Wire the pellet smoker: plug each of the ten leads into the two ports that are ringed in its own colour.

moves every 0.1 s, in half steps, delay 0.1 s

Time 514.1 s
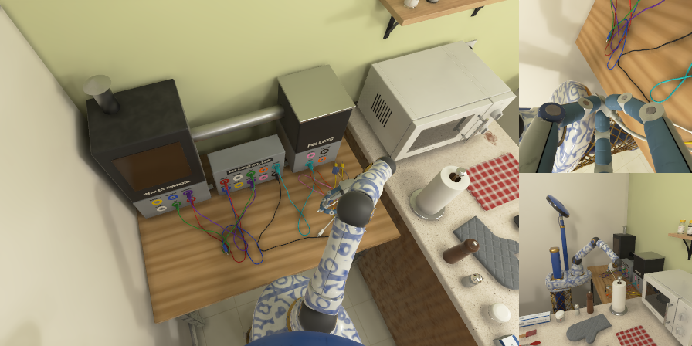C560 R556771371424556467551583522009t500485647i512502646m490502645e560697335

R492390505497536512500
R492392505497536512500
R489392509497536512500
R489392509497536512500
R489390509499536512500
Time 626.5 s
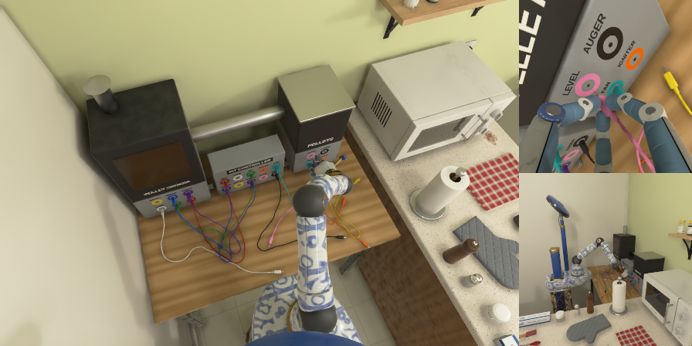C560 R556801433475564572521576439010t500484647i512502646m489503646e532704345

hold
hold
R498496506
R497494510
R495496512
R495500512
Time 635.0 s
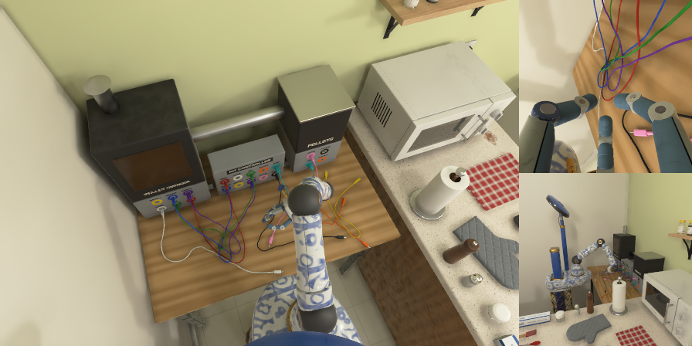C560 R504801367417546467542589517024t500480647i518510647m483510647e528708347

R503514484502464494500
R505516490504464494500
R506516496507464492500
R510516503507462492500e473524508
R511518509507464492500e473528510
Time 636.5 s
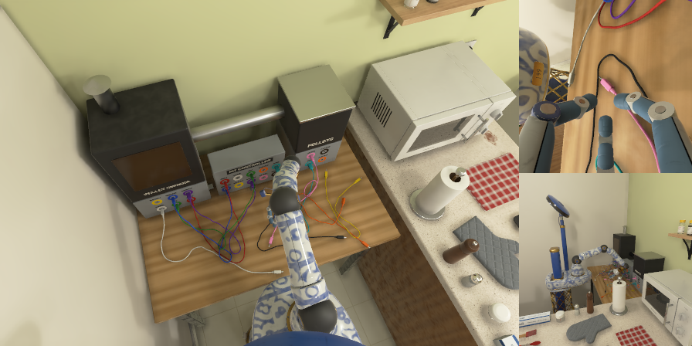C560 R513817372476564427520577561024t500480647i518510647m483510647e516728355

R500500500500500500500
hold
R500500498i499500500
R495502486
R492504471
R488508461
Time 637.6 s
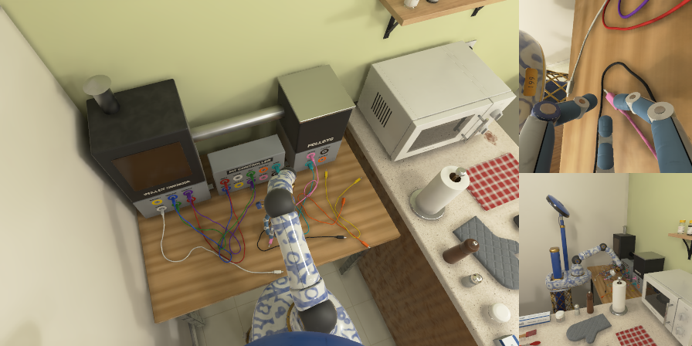C560 R509822361477564427519577561023t500480647i517510647m483510647e512724352

R497528490
R498522496
R502512498
R500508498
Ri500504501m499504502
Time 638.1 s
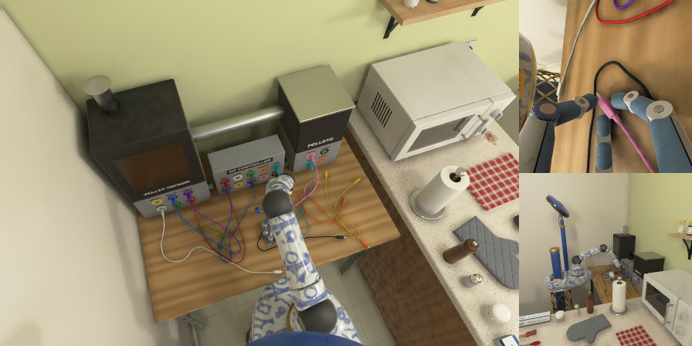C560 R508828359477564427519577561021t500480647i517506646m484506645e510727353

R500504498i501506501m499506502
Rt500505500i489497500m511498500
Ri477492490m523492490
Ri480492491m521493491
Rt500501500i483497491m518498491
Rm517500492
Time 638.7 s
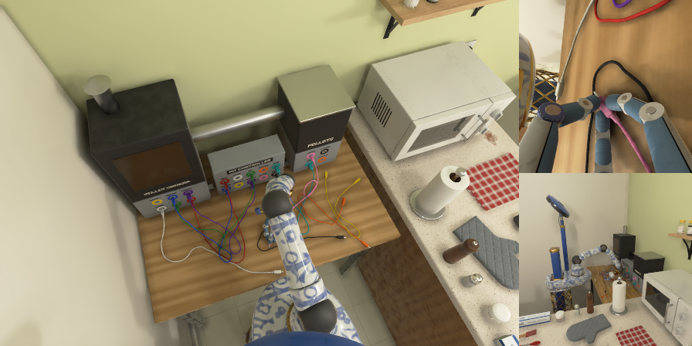C560 R508829359477564427519577561009t500485647i512501646m489501645e510728353

Ri482500492
hold
hold
hold
hold
R500480500
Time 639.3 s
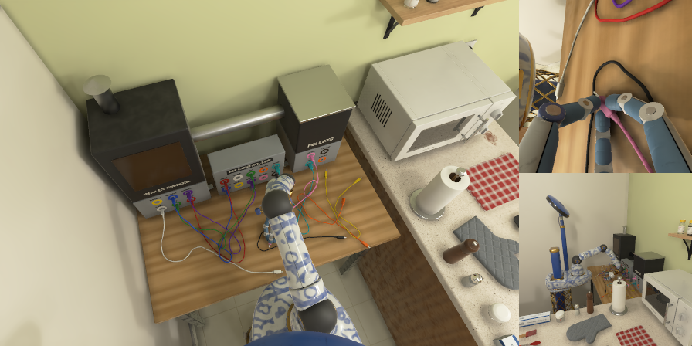C560 R508829359477564427519577561009t500485647i512502646m489502645e510728353

R504460496500498500500
R521446483500488500500
R540444473500474498500
R558446464500462498500
R571452460498454498500
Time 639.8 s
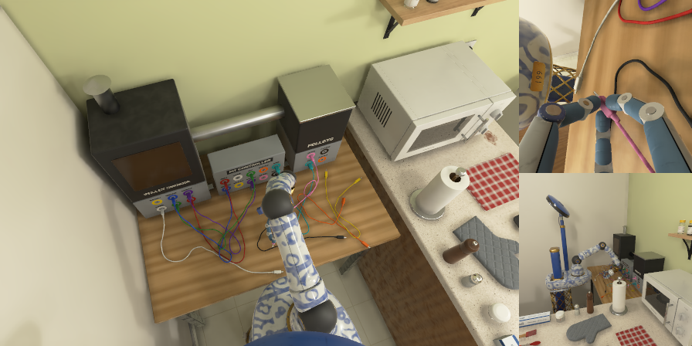C560 R513819356483565426514576563009t500485647i512502646m489502645e510719349

R578458465498452496500
R578464471498450496500
R578468479500450496500e486470473
R577472487500450496500
R574476495500450496500
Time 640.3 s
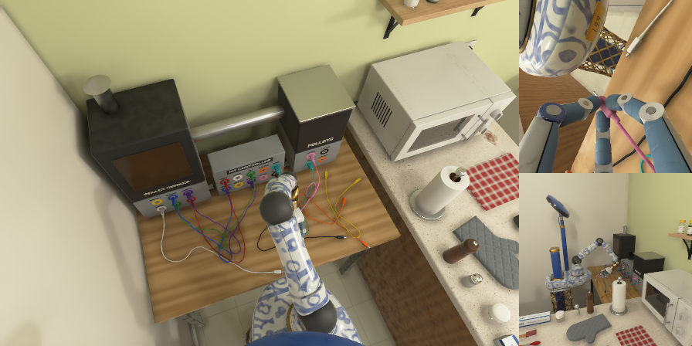C560 R534808347516565426488576564009t500485647i512502646m489502646e509708341

R572480503500450496500
R567480510500450496500
R563482516502450494500
R561486522502450494500
R556486528502450496500
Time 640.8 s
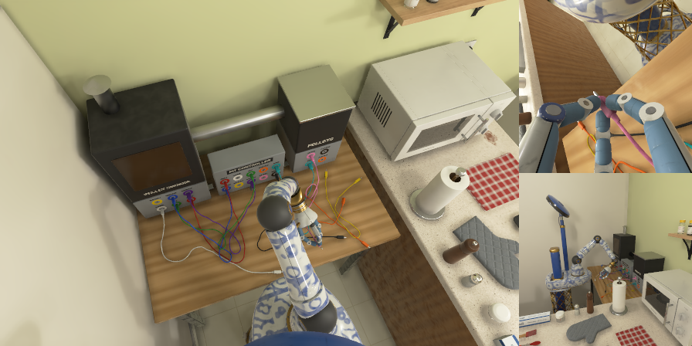C560 R553802349548565441464576554009t500485647i512502646m489502646e507701335

R550488533504450496500
R544490537504450496500
R537492543504450496500
R531492546504450498500
R525494550504450498500
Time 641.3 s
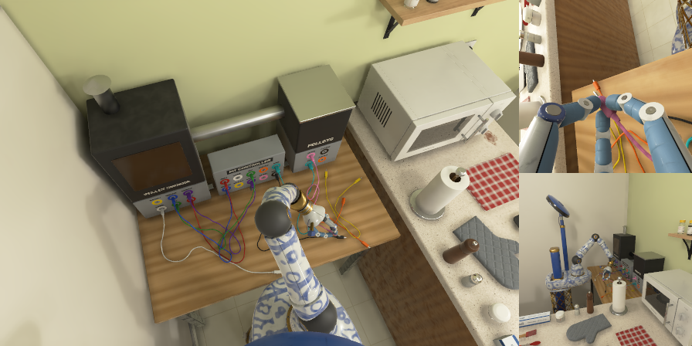C560 R567800358570565469446576536009t500485647i512502646m489502646e506696329

R519494551506452498500
R510496555506452498500e479496481
R504498556506450498500
R496500556506450498500
R490500555504450500500
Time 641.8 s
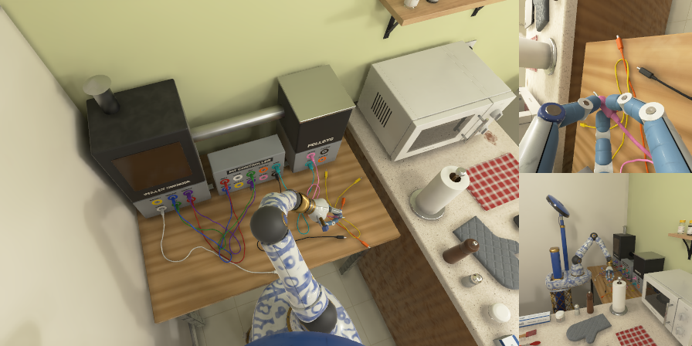C560 R571798373576565505435575512009t500485647i512502646m489502646e503694324

R485500553504450500500
R477502553506452500500
R473504544504458502500
R474508536502462502500
R474510530502466502500e358634471
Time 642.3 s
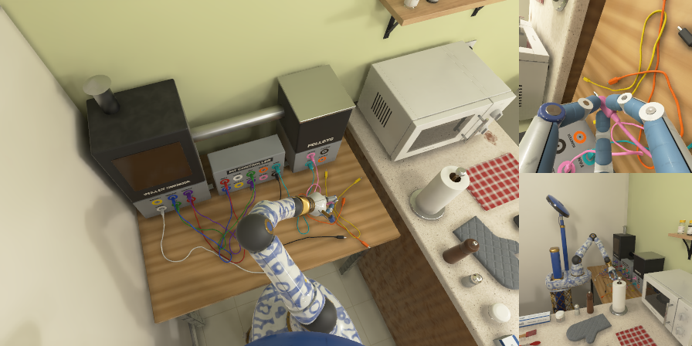C560 R567799388567564537435575487009t500485647i512502646m489502646e493698320

R462506532502462502500e348686462
R449500541504454500500e390680467
R445504541504450502500e439636480
R444510536502450502500
R438512532502450500500
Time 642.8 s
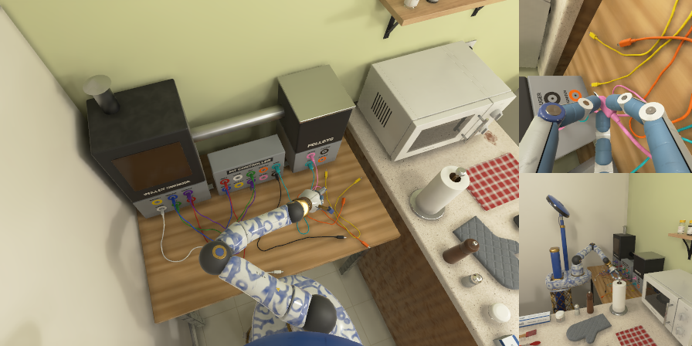C560 R556801397547565560442574465009t500485647i512502646m489502646e465735313

R436514526502450500500
R437516520502450500500
R435520516500452500500e494548500
R431522512500452500500
R429522507500452498500
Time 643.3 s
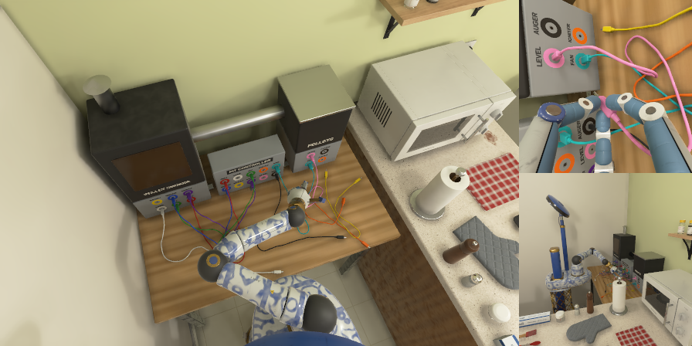C560 R538804405517564575463575444009t500485647i512502646m489502646e461751312

R429524505500450496500
R429526505500452496500
R432528504500452494500
R433530506501454492500e500540500
R437532514503460488500
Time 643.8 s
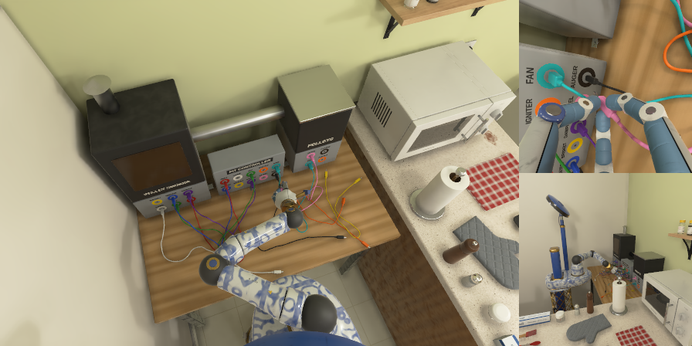C560 R518810406487564576494576435009t500485647i512502646m490502646e461760311

R444532522505466488500
R458528529505476488500
R474522530505486490500
R487512519502494494500
R495504508
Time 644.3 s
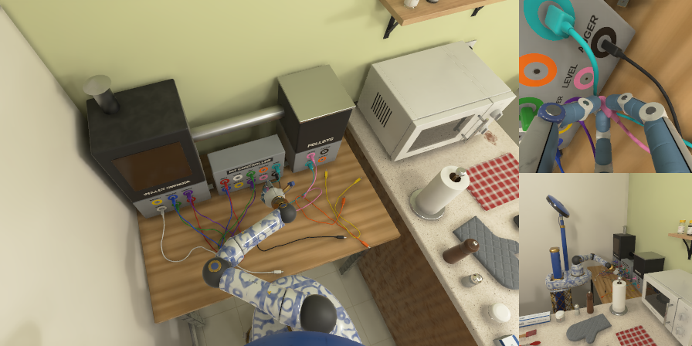C560 R504817413474564572520577439009t500485647i512502646m490502646e462769311

hold
hold
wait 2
R505488488488500495500
R510478475475500490500
R512472471469500488500
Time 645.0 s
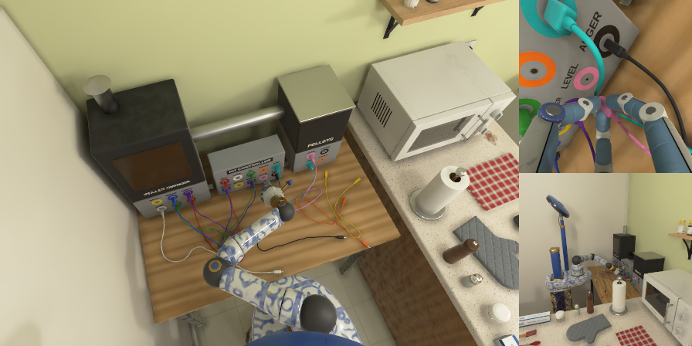C560 R504817413475567570522575437009t500485647i512502646m490503646e462768312

R512474471469500488500e501462510
R512474471469500488500e503470510
R512474471469500488500
R514474471467500488500
R514474471467500490500
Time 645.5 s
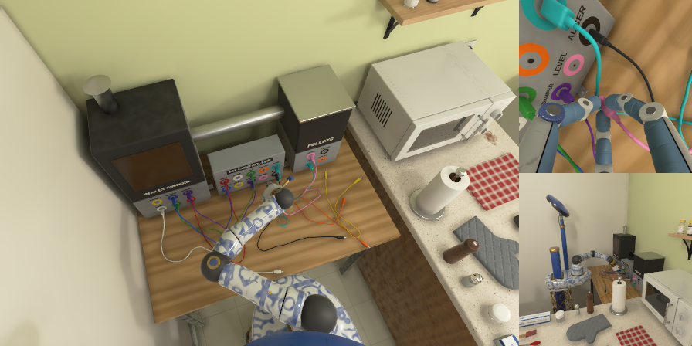C560 R507811404483586549529552419009t500485647i512502646m490503646e462758314

R512474473469500490500
R512476473469500488500
R510476471469500488500e513486521
R512474471469500488500e513490521
R512476471469500490500
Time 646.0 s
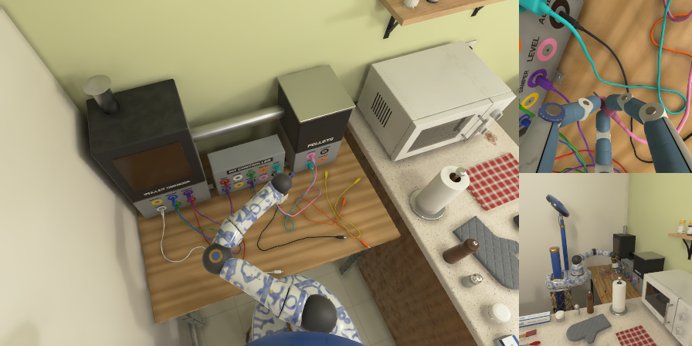C560 R511805395492597522532524408009t500485647i512502646m490503646e465751318

R510478473473500490500
R507486480492500497500
R503494490516500507500
R503498492527498510500
R502500494529500510500e482506467
